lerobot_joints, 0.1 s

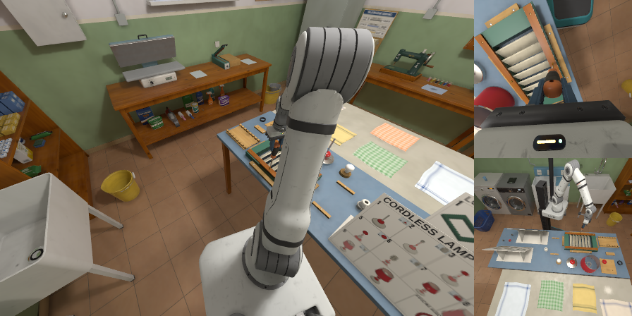R joints 30 19 115 0 46 -28, 458 -226 230, 1 0 -100, 4 100 0, 31. Torso joints 604. Base. Camera -3 126 772, 63 -21 -75, -32 -95 0
{"j1.pos": 29.7, "j2.pos": 18.7, "j3.pos": 115.0, "j4.pos": 0.4, "j5.pos": 46.1, "j6.pos": -27.7, "grip.pos": 28, "t1.pos": 603.5, "forward.pos": 0.0, "left.pos": 0.0, "turn_left.pos": 0.0}

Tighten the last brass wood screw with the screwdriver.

{"j1.pos": 29.6, "j2.pos": 19.3, "j3.pos": 115.0, "j4.pos": 0.2, "j5.pos": 45.8, "j6.pos": 4.0, "grip.pos": 1, "t1.pos": 603.0, "forward.pos": -0.1, "left.pos": 0.0, "turn_left.pos": 0.0}
